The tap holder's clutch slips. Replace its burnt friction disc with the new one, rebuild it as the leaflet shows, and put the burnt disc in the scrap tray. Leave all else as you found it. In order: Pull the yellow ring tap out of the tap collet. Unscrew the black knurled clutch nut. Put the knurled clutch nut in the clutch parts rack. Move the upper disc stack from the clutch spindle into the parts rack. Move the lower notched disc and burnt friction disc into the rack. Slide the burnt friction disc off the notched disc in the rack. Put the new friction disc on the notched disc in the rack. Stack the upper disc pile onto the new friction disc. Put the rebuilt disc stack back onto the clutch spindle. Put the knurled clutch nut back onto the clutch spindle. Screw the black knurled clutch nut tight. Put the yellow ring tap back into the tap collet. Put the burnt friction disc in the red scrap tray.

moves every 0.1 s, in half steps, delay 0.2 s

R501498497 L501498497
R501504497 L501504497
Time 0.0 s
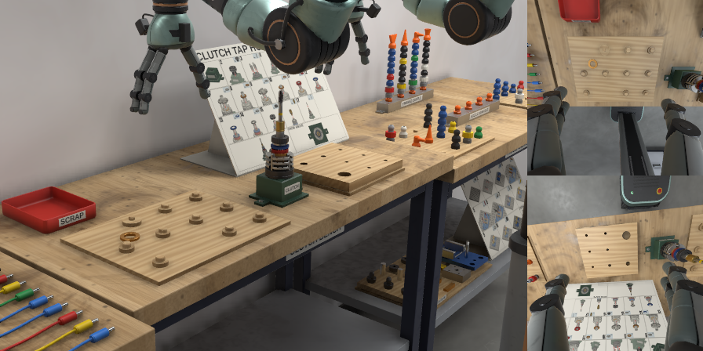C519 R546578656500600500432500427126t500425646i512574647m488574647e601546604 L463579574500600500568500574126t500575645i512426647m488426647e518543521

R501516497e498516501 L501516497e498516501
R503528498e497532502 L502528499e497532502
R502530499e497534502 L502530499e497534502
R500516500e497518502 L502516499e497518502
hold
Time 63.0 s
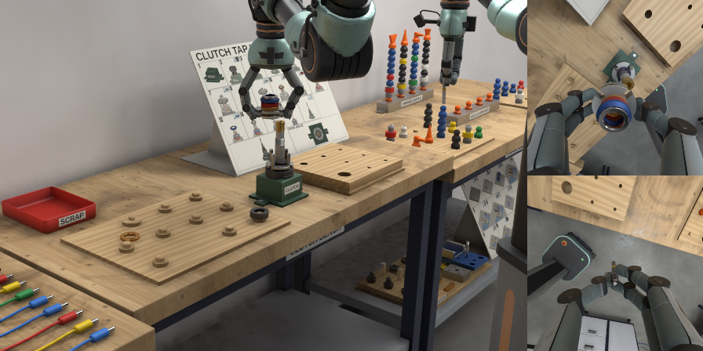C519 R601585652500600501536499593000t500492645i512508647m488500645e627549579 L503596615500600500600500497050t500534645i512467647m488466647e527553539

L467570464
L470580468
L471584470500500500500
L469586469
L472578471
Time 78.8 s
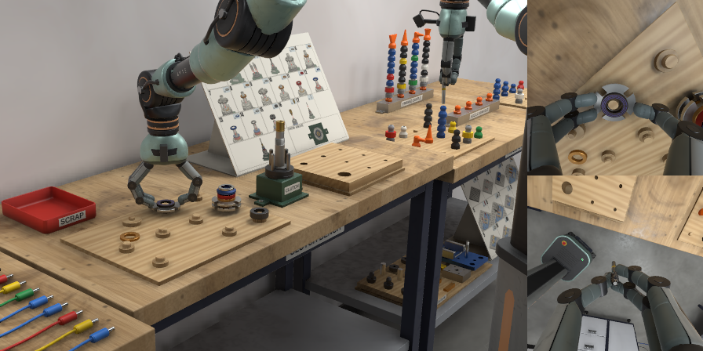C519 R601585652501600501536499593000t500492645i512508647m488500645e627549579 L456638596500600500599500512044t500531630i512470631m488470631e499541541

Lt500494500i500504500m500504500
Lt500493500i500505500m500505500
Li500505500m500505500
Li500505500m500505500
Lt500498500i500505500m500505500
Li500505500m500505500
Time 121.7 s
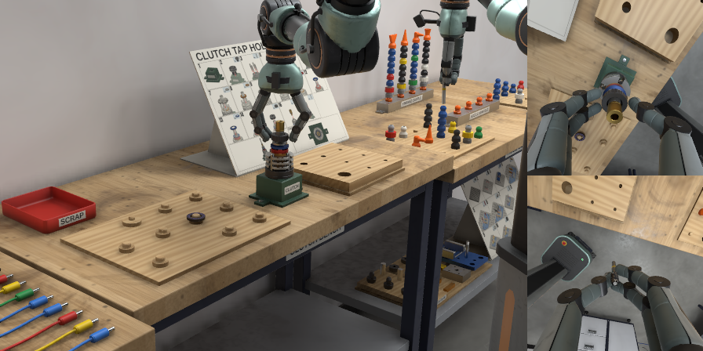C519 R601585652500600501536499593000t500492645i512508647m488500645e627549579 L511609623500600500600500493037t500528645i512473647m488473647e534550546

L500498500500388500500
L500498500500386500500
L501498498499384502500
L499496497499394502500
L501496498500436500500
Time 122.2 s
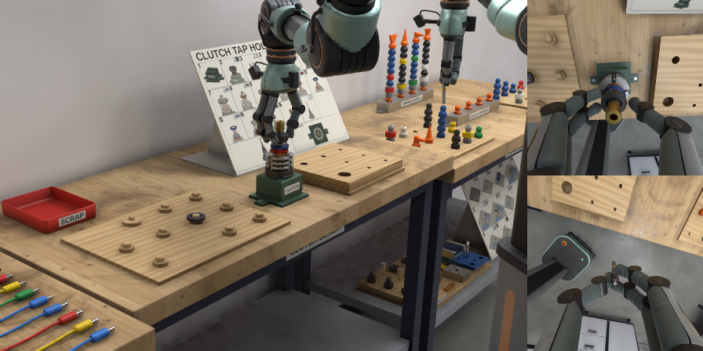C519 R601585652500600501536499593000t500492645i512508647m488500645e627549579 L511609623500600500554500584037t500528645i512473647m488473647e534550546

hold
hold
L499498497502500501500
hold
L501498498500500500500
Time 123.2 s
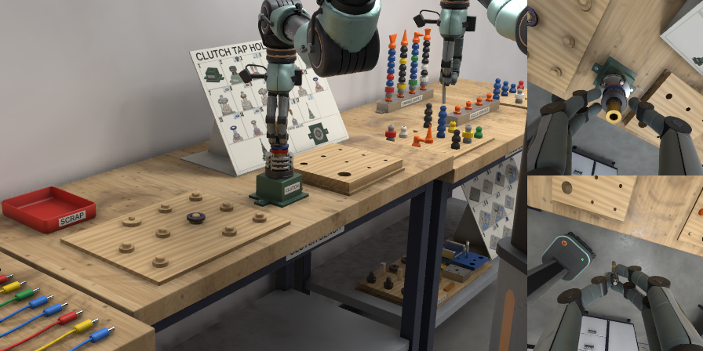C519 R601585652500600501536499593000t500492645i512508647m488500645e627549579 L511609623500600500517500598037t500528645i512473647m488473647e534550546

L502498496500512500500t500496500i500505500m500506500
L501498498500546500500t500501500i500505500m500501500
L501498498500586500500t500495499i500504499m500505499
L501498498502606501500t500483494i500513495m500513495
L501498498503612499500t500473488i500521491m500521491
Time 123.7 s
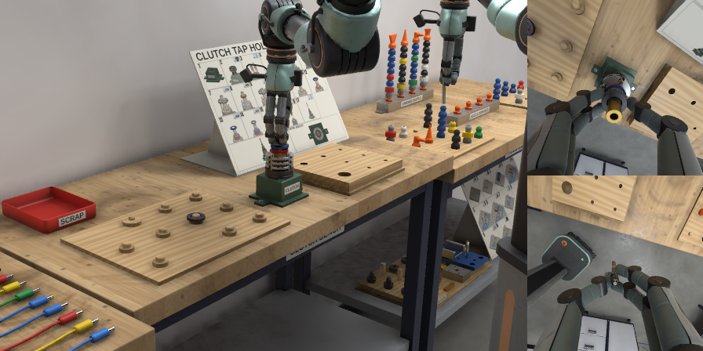C519 R601585652500600501536499593000t500492645i512508647m488500645e627549579 L511609623500600500542500591029t500524645i512478647m488479647e534550546

L501498498500612500500t500472487i500522491m500523491
L501498498500614500500i500522491m500523491
L501496498500612500500
L501496498501614498500
L501498498501616498500i500521492m500522491
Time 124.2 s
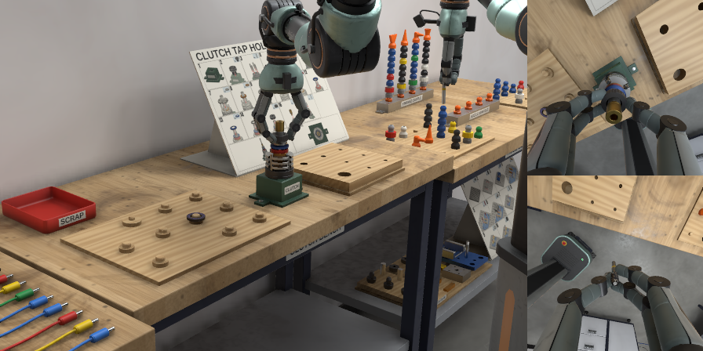C519 R601585652500600501536499593000t500492645i512508647m488500645e627549579 L511609623500600500600500508024t500521645i512480646m488481646e534550546

L501498498500614500500
L502496496502614501500
L501496498501612498500
L501498498500614500500
L501498498500612500500
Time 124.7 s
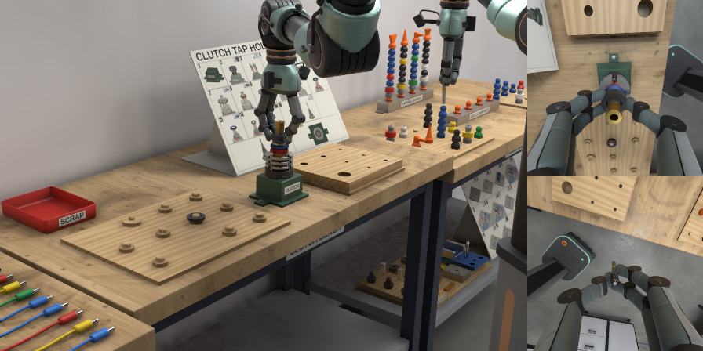C519 R601585652500600501536499593000t500492645i512508647m488500645e627549579 L511609622500600500554500416024t500521645i512480646m488481646e533551546

L501496498500612500500
L501498498500616500500
L501498498500614500500
L501496498500612500500
L501496498500612500500
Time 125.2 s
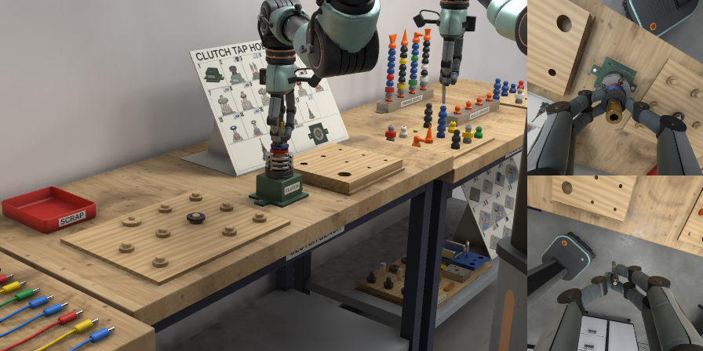C519 R601585652500600501536499593000t500492645i512508647m488500645e627549579 L511609623500600500451500413024t500521645i512480646m488481646e533550546

L501498498500614500500
L503496499500614500500
L504496497500614500500
L501498498500612500500
L501498498500614500500t500477490i500519494m500520493
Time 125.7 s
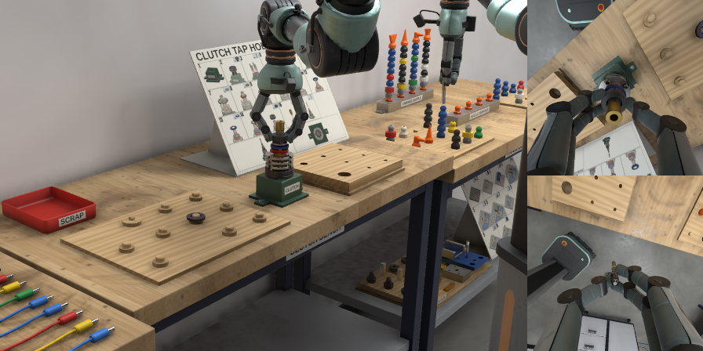C519 R601585652500600501536499593000t500492645i512508647m488500645e627549579 L511609623500600500400500501024t500521645i512480646m488481646e533550546

L502496496500614500500t500474488i500521492m500522491
L502496496500604500500
L501498498500566500500
L501498498500524500500t500475488i500520492
Lt500480492i500516494m500517494
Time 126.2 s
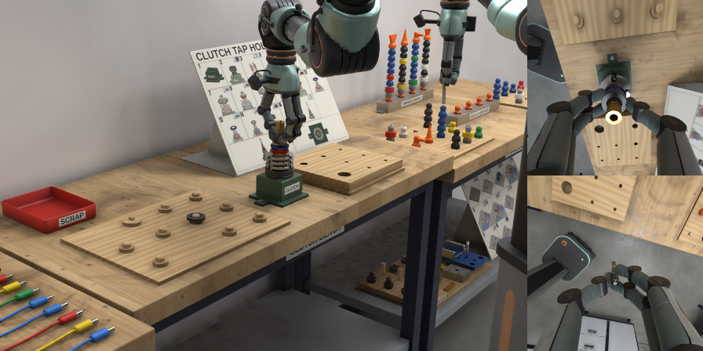C519 R601585652500600501536499593000t500492645i512508647m488500645e627549579 L511609623500600500447500585024t500521645i512480646m488481646e534550546

Lt500482493i500514495m500515495
Lt500487496i500511497m500511497
Lt500495499i500504499m500504499
L499496497500490500500t500501500i500499500m500499500
L499498497500452500500t500502500i500498500m500498500
L499498497500412500500t500503500i500497500m500497500
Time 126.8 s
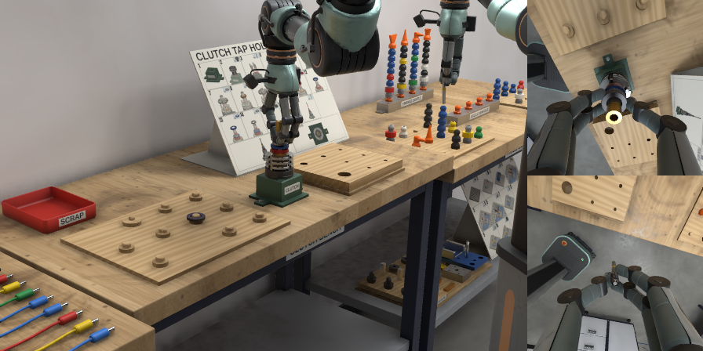C519 R601585652500600501536499593000t500492645i512508647m488500645e627549579 L511609623500600500448500586026t500523645i512479647m488479647e533550546

L502498496500394500500t500503500i500496500m500497500
L502498496500388500500t500503499m500497499
L502498496500386500500t500501499
L499498497499386502500t500501500i500498500m500497500
L499498497499386502500
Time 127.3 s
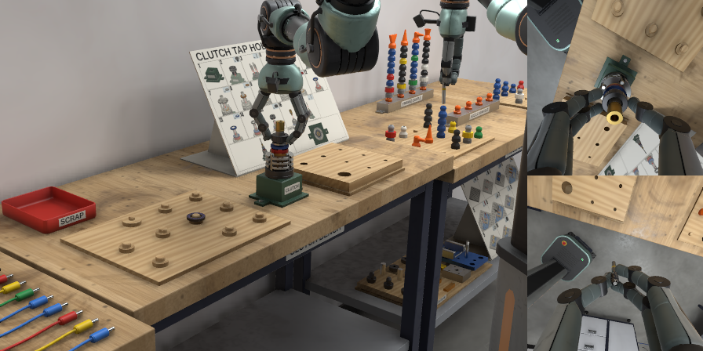C519 R601585652500600501536499593000t500492645i512508647m488500645e627549579 L511609623500600500400500507035t500527645i512474647m488475646e533550546

L501496498500386500500t500501501
L502498496500386500500
L502498496500386500500
L502498496500388500500
L502498496500388500500
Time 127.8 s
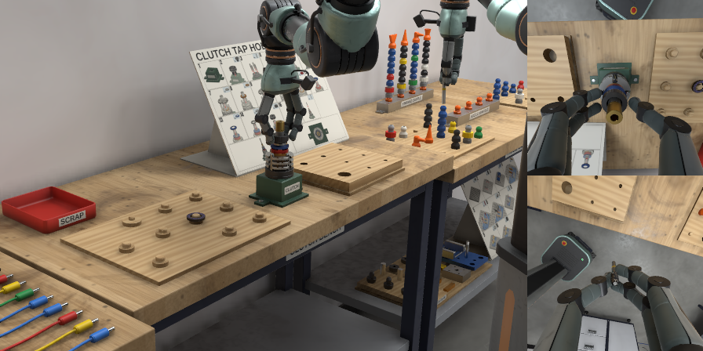C519 R601585652500600501536499593000t500492645i512508647m488500645e627549579 L511609622500600499448500415037t500528646i512473647m488473647e533550546

L501498498500386500500
L501498498499388502500
L501498498499388502500
L503496499500386500500
L503496499502386501500
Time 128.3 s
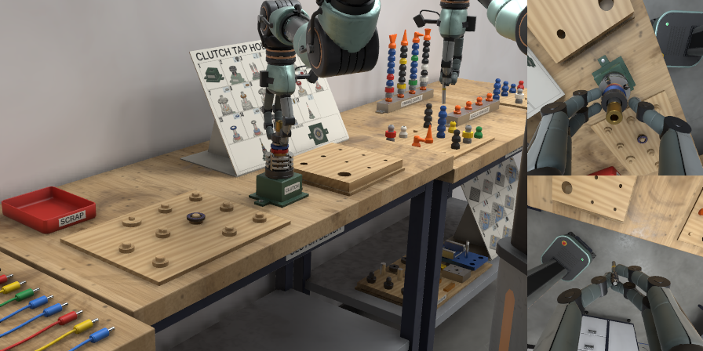C519 R601585652500600501536499593000t500492645i512508647m488500645e627549579 L511609622500600499550499413037t500528646i512473647m488473647e533550546

L501498498500386500500
L501498498500388500500
L501498498500386500500
L501498498500388500500
L501498498500386500500
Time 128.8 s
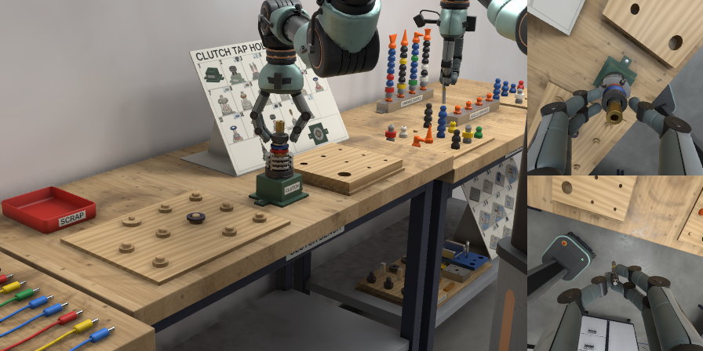C519 R601585652500600501536499593000t500492645i512508647m488500645e627549579 L511609623500600500600500502037t500528646i512473647m488473647e534551546

L500498500499388502500
L501498498499386502500
L501498498500386500500
L499498497500394500500
L499498497500436500500
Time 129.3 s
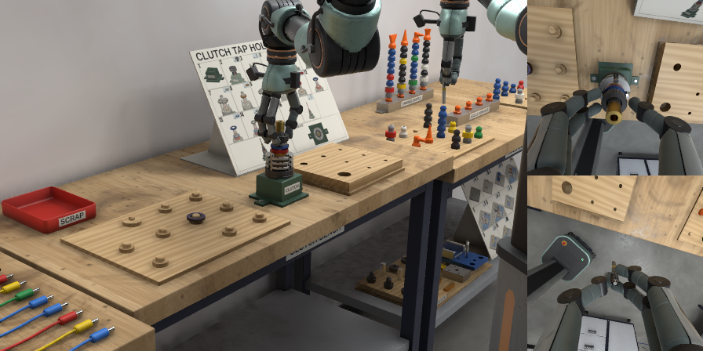C519 R601585652500600501536499593000t500492645i512508647m488500645e627549579 L511609623500600500545500589037t500528646i512473647m488473647e534550546

L501498498500478500500
hold
hold
Lt500496500i500505500m500504500
L501496498500504500500t500495500m500505500
Lt500495500i500506500m500505500
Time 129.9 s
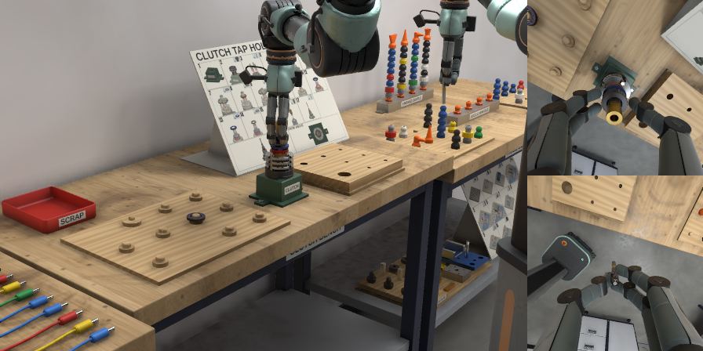C519 R601585652500600501536499593000t500492645i512508647m488500645e627549579 L511609623500600500517500598037t500528646i512473647m488473647e534550546

L501498498502510501500t500495500i500506500m500505500
L501498498502546501500t500499500m500505500
L501498498500586500500t500489496i500509497m500508497
L501498498500606500500t500478491i500517494m500516494
L501498498500612500500t500472487i500521491m500521492
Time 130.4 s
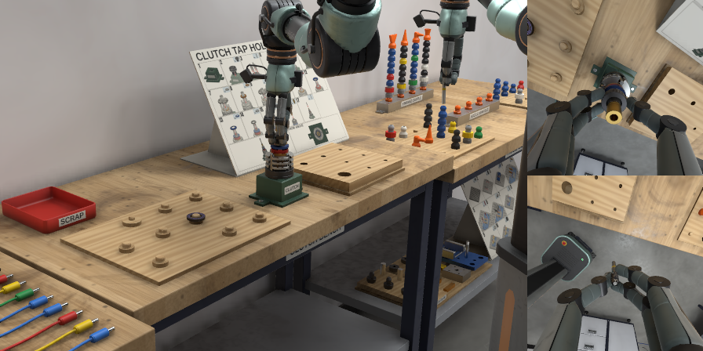C519 R601585652500600501536499593000t500492645i512508647m488500645e627549579 L511609623500600500542500591028t500524646i512478647m488478647e534550546

L501498498500612500500t500474488m500520493
L502498496501614498500t500474488i500521492m500521492
L502496496501614498500
L499496497501614498500t500474488
L501498498500612500500
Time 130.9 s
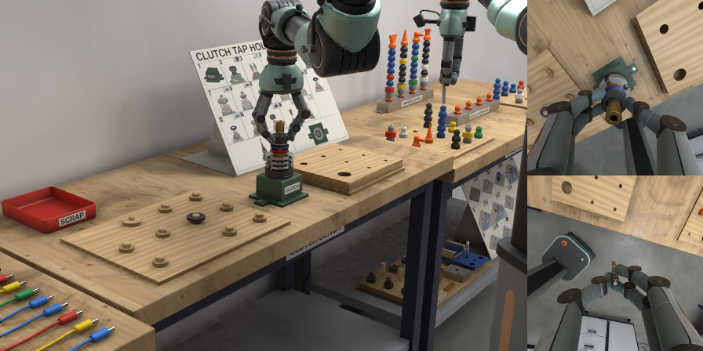C519 R601585652500600501536499593000t500492645i512508647m488500645e627549579 L511609623500600500600500507024t500521645i512480646m488479646e534550546

L501498498502612501500
L501498498501614498500
L499498497501612498500
L499498497500612500500
L501498498500614500500
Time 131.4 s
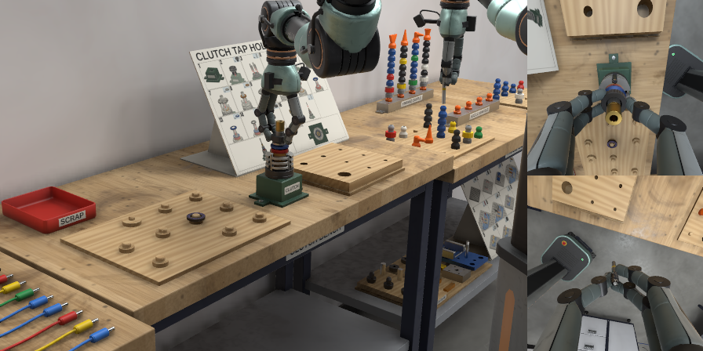C519 R601585652500600501536499593000t500492645i512508647m488500645e627549579 L511609622500600500554500416024t500521645i512480646m488479646e533550546

L501496498500614500500
L501496498500616500500
L501498498500612500500
L501498498500614500500
L501496498500612500500
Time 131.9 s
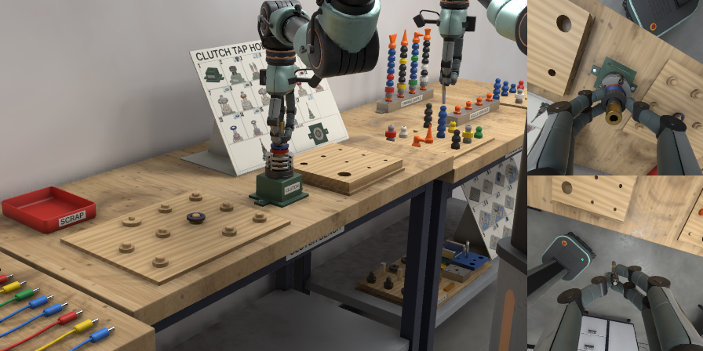C519 R601585652500600501536499593000t500492645i512508647m488500645e627549579 L511609622500600500451500413024t500521645i512480646m488479646e533550546

L501496498500612500500
L503498499500612500500
L503498499500614500500
L503496499500614500500
L503496499500614500500
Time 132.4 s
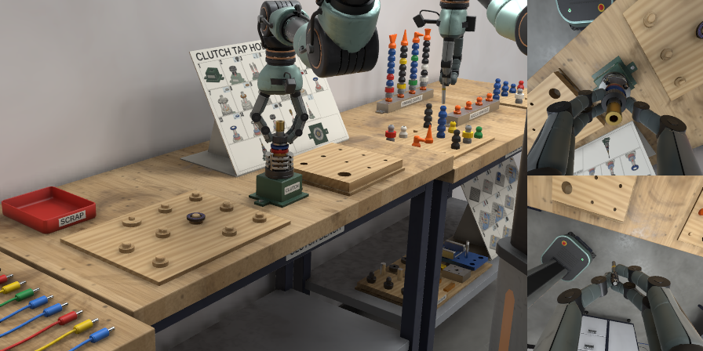C519 R601585652500600501536499593000t500492645i512508647m488500645e627549579 L511610623500600500400500501024t500521645i512480646m488479646e533550546

L503498499500614500500
L501498498500608500500
L502496496500566500500
hold
L501496498502504501500
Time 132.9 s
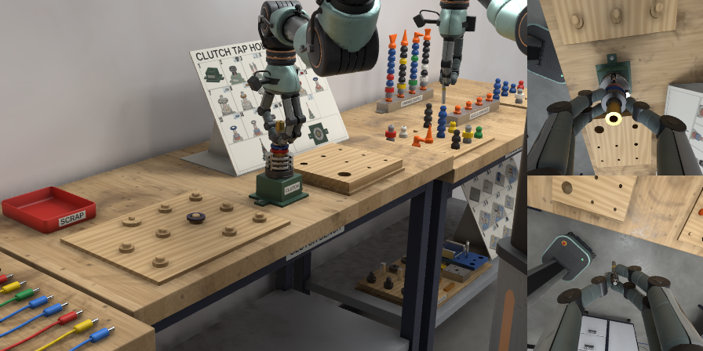C519 R601585652500600501536499593000t500492645i512508647m488500645e627549579 L511610623500600500447500585024t500521645i512480646m488479646e533550546

hold
hold
hold
hold
hold
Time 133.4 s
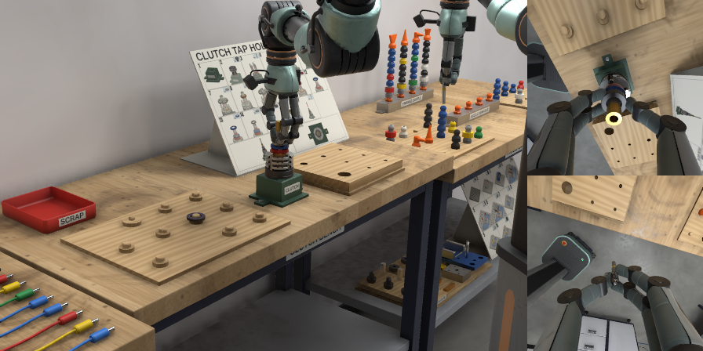C519 R601585652500600501536499593000t500492645i512508647m488500645e627549579 L511610623499600500451500587024t500521645i512480646m488479646e534550546

L502494496
L502494496500500500500
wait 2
L501496498500498500500t500486495i500511496m500511496
L501496498500490500500t500501500i500501500m500501500
L502494496500452500500t500502500i500499500m500499500
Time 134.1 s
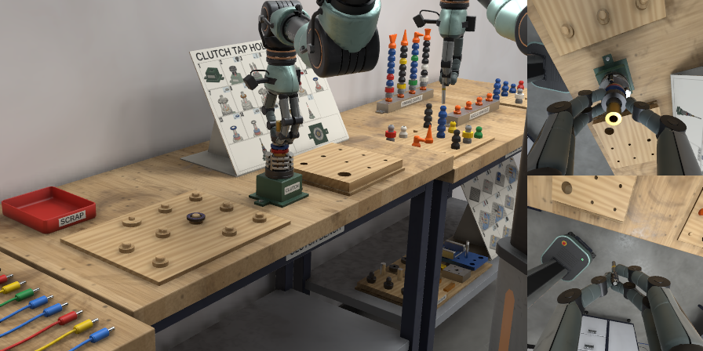C519 R601585652500600501536499593000t500492645i512508647m488500645e627549579 L511610623500600500451500587025t500521645i512480647m488479646e534550546

L500496496500412500500t500502500i500497500m500498500
L499498497500394500500t500502500i500496500m500496500
L501498498500386500500t500503500i500496500m500496500
L502498496500386500500
L502498496500388500500i500497500m500498500
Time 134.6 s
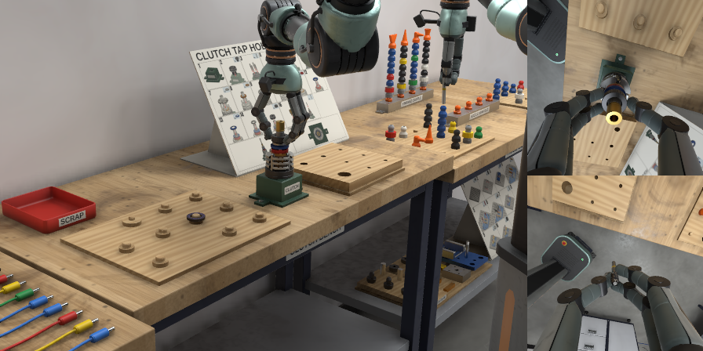C519 R601585652500600501536499593000t500492645i512508647m488500645e627549579 L511609623500600500404500527033t500526645i512476647m488475647e533550546

L500498496499388502500
L499498497499384502500t500501500
L501498498500388500500
L502498496500386500500
L502498496500388500500
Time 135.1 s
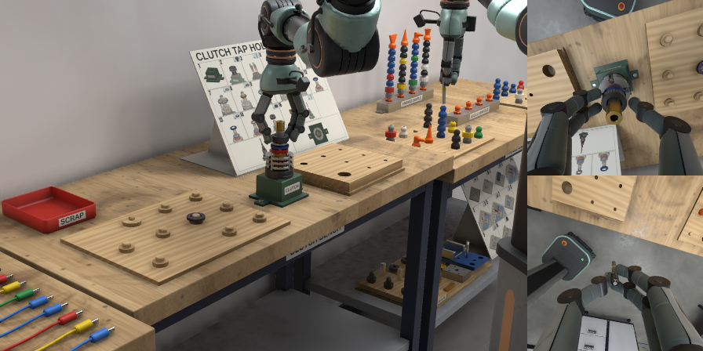C519 R601585652500600501536499593000t500492645i512508647m488500645e627549579 L511609623500600499430499428037t500528645i512473647m488473647e533550546

L502498496500386500500
L501498498500386500500
L501498498500386500500
L503498499500388500500
L503498499500388500500
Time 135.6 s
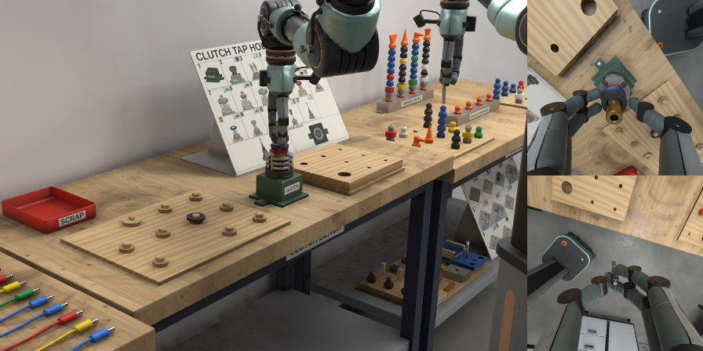C519 R601585652500600501536499593000t500492645i512508647m488500645e627549579 L511609622501600500531499405038t500528645i512473647m488473647e533550546

L501498498500388500500
L501496498499386502500
L501498498499384502500
L501498498500386500500
L501498498500388500500
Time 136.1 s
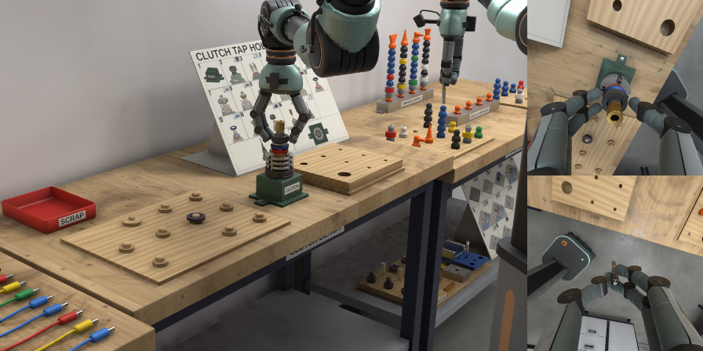C519 R601585652500600501536499593000t500492645i512508647m488500645e627549579 L511609623500600500598500482038t500528645i512473647m488473647e534550546

L501498498500388500500
L501498498500388500500
L501498498499388502500
L501496498499386502500
L500496500500396500500
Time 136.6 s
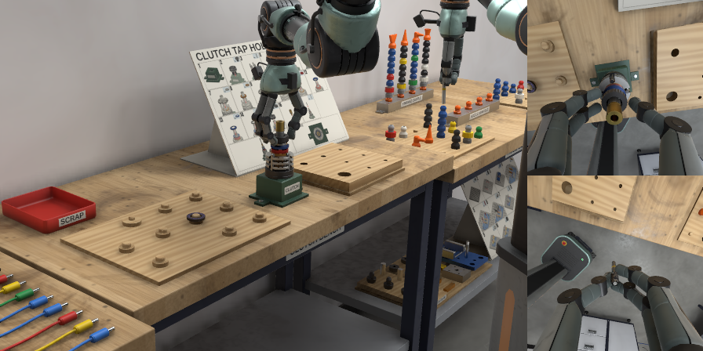C519 R601585652500600501536499593000t500492645i512508647m488500645e627549579 L511609623500600500563500578038t500528645i512473647m488473647e534550546

L499498497500434500500
L499498497500476500500
hold
L501498498
hold
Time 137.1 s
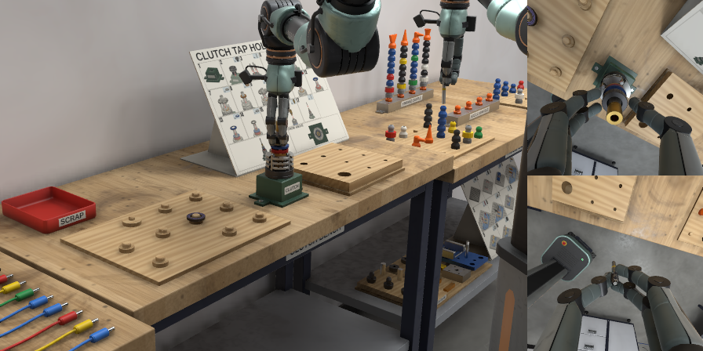C519 R601585652500600501536499593000t500492645i512508647m488500645e627549579 L511609623500600500517500598038t500528645i512473647m488473647e533550546

hold
hold
L501500498
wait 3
L501498498502502501500t500495500i500506500m500505500
hold
L502498496500502500500t500495500i500506500m500505500
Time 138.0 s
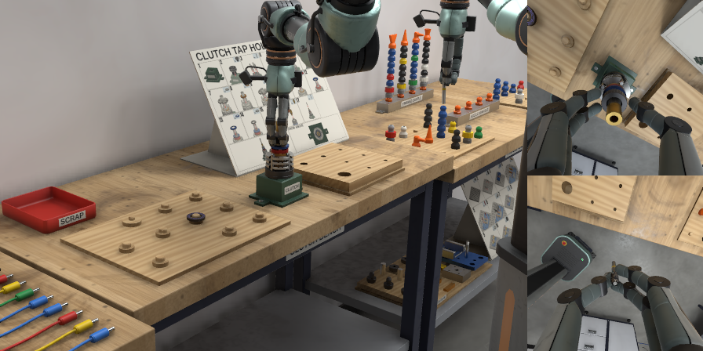C519 R601585652500600501536499593000t500492645i512508647m488500645e627549579 L511610623500600501518500598036t500527645i512474647m488474647e534550546

L502496496500510500500t500495500i500506500m500505500
L502496496500548500500t500499500i500502500m500501500
L502498496500586500500t500488496i500510497m500508497
L501498498500606500500t500477491i500518493m500516494
L501498498500614500500t500472487i500523490m500520492
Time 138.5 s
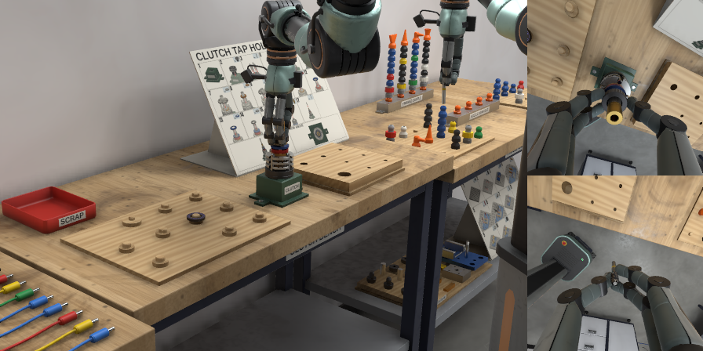C519 R601585652500600501536499593000t500492645i512508647m488500645e627549579 L511609623500600500551500586027t500523646i512478647m488479647e534551546

L501498498500614500500t500474488i500522491
L499496497502612501500t500474488i500523491m500520493
L499496497503612499500
L501496498501614498500
L501496498500612500500
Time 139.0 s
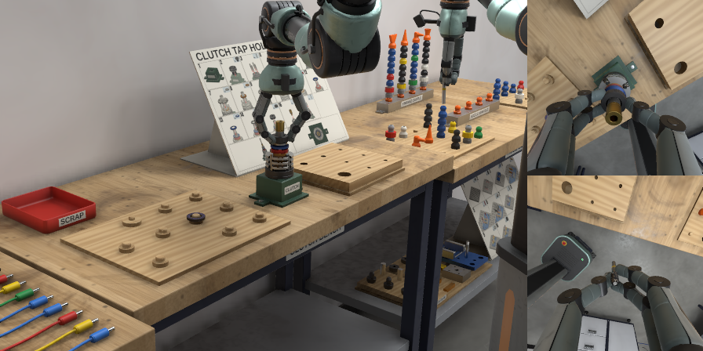C519 R601585652500600501536499593000t500492645i512508647m488500645e627549579 L511610623500600500600500496024t500521645i512479647m488480646e534551546

L501496498500614500500
L501496498500614500500t500476489i500522492m500519493
L501496498501614498500
L501496498501614498500i500521492m500518493
L501498498500612500500
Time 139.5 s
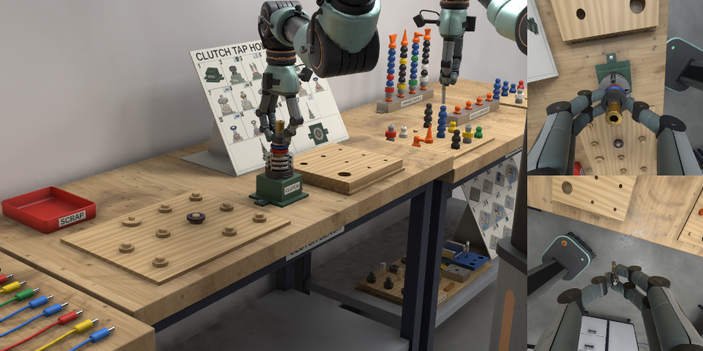C519 R601585652500600501536499593000t500492645i512508647m488500645e627549579 L511610622500600500544500410024t500521645i512479647m488480646e533551546

L501498498500614500500
L501496498500614500500
L501496498500616500500
L501498498500612500500
L504498497500610500500
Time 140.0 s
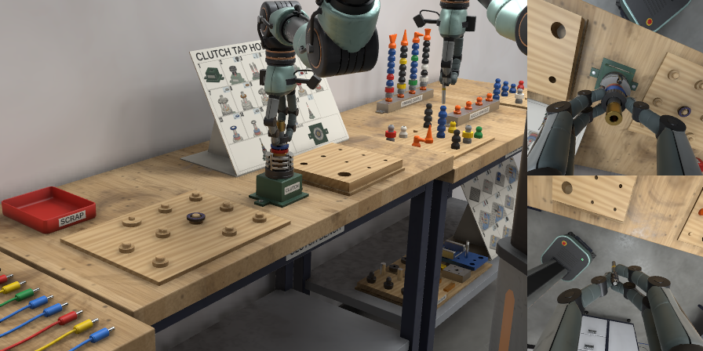C519 R601585652500600501536499593000t500492645i512508647m488500645e627549579 L511610623500600499441500419024t500521645i512479647m488480646e533550546

L504496497500614500500
L501496498500614500500
L501498498500614500500
L501498498500612500500
L502496496500614500500
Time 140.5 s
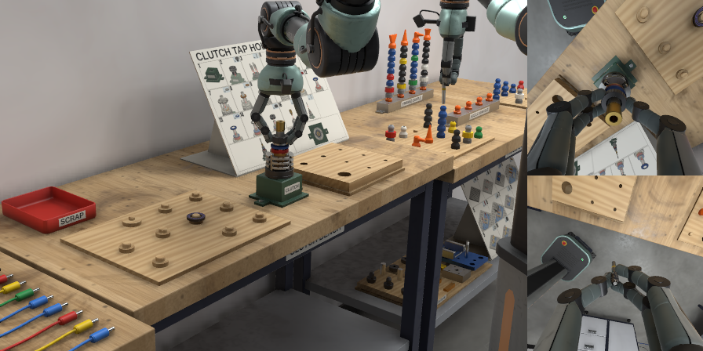C519 R601585652500600501536499593000t500492645i512508647m488500645e627549579 L511610623500600500401500512024t500521645i512479647m488480646e533550546

L502496496500616500500
L501498498500606500500
L501496498500566500500
L502496496500522500500
hold
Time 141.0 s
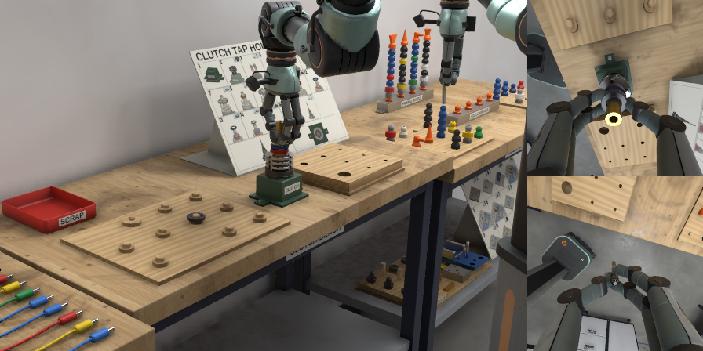C519 R601585652500600501536499593000t500492645i512508647m488500645e627549579 L511610623500600500449500586024t500521645i512479647m488480646e534550546

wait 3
L500496496
hold
hold
Lt500482493i500516495m500514496
L500496496500490500500t500494498i500506499m500505499
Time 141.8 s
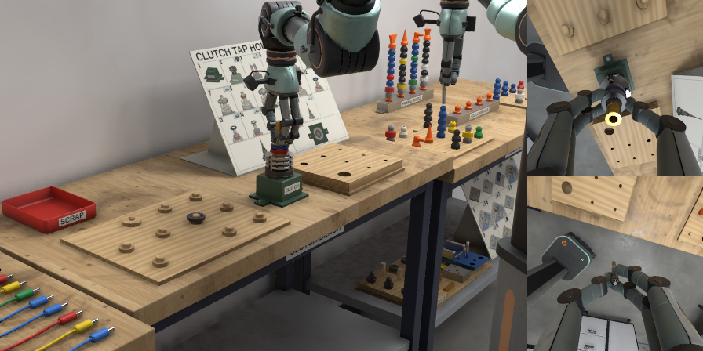C519 R601585652500600501536499593000t500492645i512508647m488500645e627549579 L511610623500600500451500587024t500521645i512479647m488480646e534550546

L500496496500452500500t500501500i500499500m500499500
L500496496500412500500t500502500i500498500m500498500
L501496498500392500500t500502500i500497500m500497500
L501498498499388502500t500503500i500496500m500496500
L502498496499388502500t500504500i500496500m500495500
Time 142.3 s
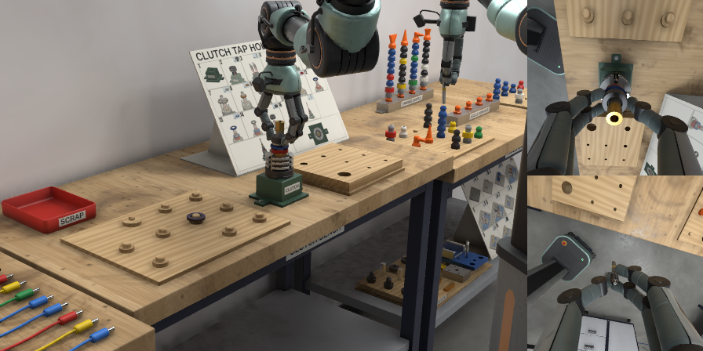C519 R601585652500600501536499593000t500492645i512508647m488500645e627549579 L511610623500600500412500547030t500525645i512477647m488478647e533550546

L502498496500386500500t500503500
L500498496500386500500i500498499
L499498497500386500500
L501498498500388500500
L501498498500388500500
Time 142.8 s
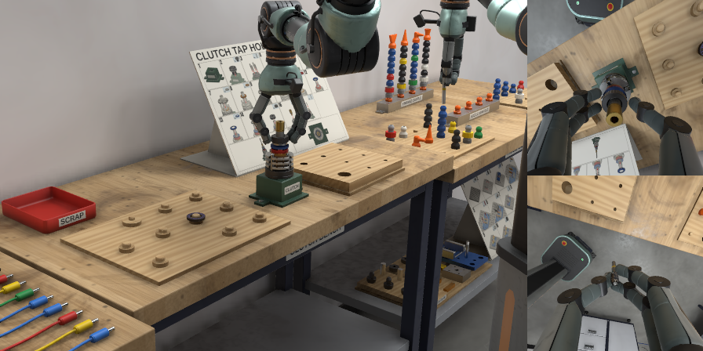C519 R601585652500600501536499593000t500492645i512508647m488500645e627549579 L511610622500600499417500445038t500528645i512473647m488473647e533550546

L502496496500386500500
L502496496499386502500
L502498496499386502500
L503498499500386500500
L503498499500386500500
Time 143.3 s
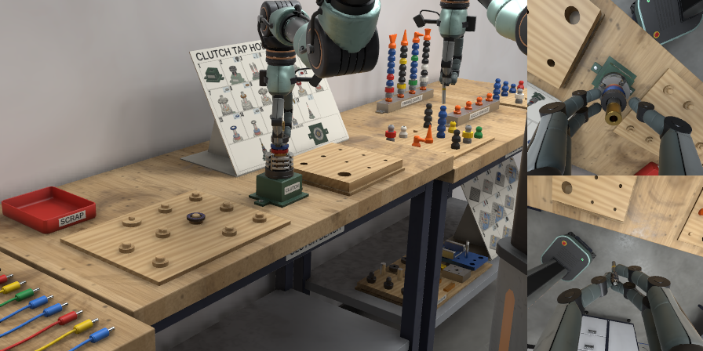C519 R601585652500600501536499593000t500492645i512508647m488500645e627549579 L511610622500600499508499400038t500528645i512473646m488473647e533551546

L501498498500386500500
L501498498502388501500
L501498498500386500500
L501498498500388500500
L501498498499386502500
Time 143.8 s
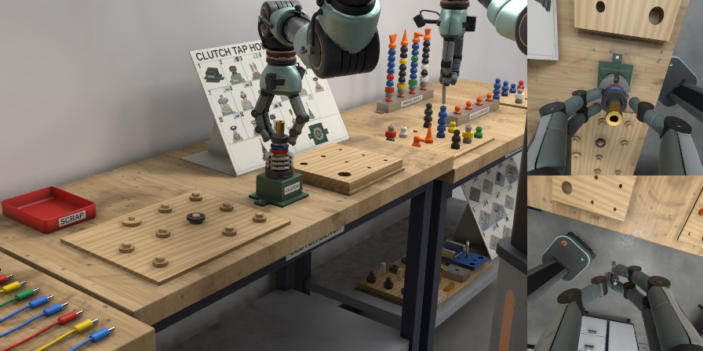C519 R601585652500600501536499593000t500492645i512508647m488500645e627549579 L511610622501600500592499461038t500528645i512473646m488473647e533551546

L501498498500386500500
L501498498500388500500
L501498498500386500500
L501498498500386500500
L500498500500386500500
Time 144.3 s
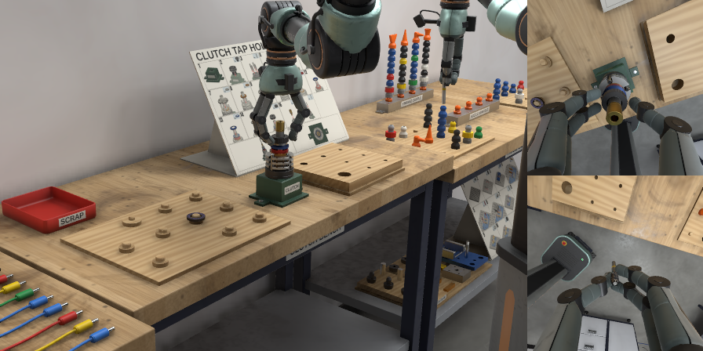C519 R601585652500600501536499593000t500492645i512508647m488500645e627549579 L511610623500600501578499562038t500528645i512473646m488473647e534551545

L499498497499394502500
L499496497500436500500
L501498498500478500500
L501498498
hold
